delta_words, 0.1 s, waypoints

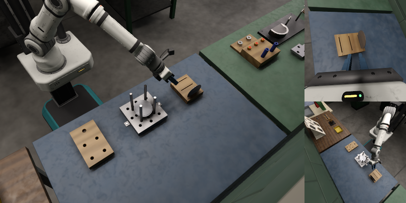R 125 837 650, 62 78 3, 41 -29 -87, 21. Base. Camera 960, 2 84 54, 100 -2 0

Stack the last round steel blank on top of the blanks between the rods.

R right 34 near 15 tipaway 8 ccw 5 tipleft 3 B500500500
